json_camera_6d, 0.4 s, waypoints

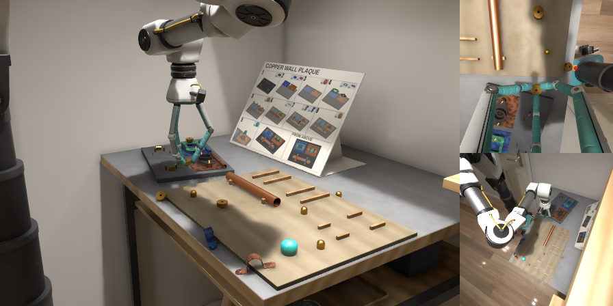R -108 16 1086, 0 96 29, -100 2 -6, 19, tips 0 -17 198, 14 8 198, -14 8 198. Base. Camera 406, -1 -96 -29
{"arm": {"position": [-0.108, 0.016, 1.086], "rotation": [0.064, 0.285, -0.956, -0.998, 0.019, -0.061], "gripper": 0.019, "thumb": [0.000, -0.017, 0.198], "index": [0.014, 0.008, 0.198], "middle": [-0.014, 0.008, 0.198]}, "base": [0.000, 0.000, 0.000]}

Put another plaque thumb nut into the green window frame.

{"arm": {"position": [-0.106, -0.024, 1.211], "rotation": [0.758, 0.187, -0.624, -0.652, 0.222, -0.725], "gripper": 0.005, "thumb": [0.000, -0.009, 0.196], "index": [0.001, 0.001, 0.194], "middle": [-0.001, 0.002, 0.194]}, "base": [0.000, 0.000, 0.000]}
